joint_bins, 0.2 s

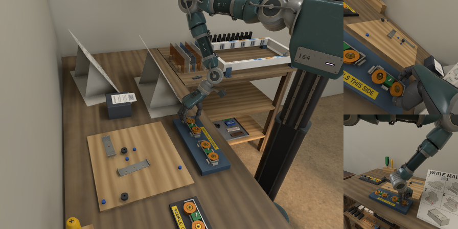R joints 29 90 -111 127 -27 -59 137, 202 -370 55, 0 0 -100, 87 -49 0, 46, tips 15 17 124, 24 77 125, 6 78 125, -10 42 60, -22 41 54. Torso joints 884. Base. Camera 968 119 754, -63 -49 -60, -64 77 4

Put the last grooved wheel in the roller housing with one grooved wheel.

128 131 129 131 129 128 126 123 128 128 128 128 128 128 128 128 128 128 128 128 127 129 128 128 128 128 128
